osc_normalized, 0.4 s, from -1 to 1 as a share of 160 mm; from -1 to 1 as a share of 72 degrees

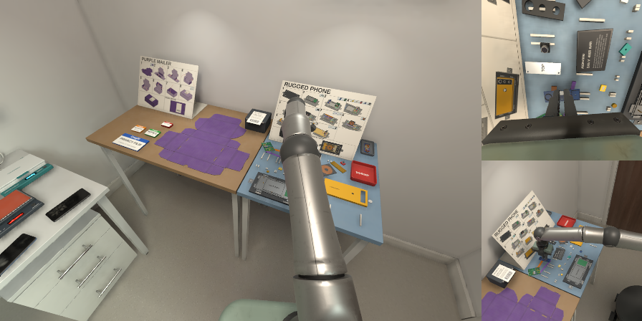R 758 -12 46, 1 0 -100, -98 21 -1, 8. Base. Camera 14 156 690, 71 5 -70, 7 -100 0

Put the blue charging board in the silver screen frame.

[-0.149, 0.098, 0.071, 0.000, -0.002, 0.310, 0.90, 0.000, 0.000, 0.000]
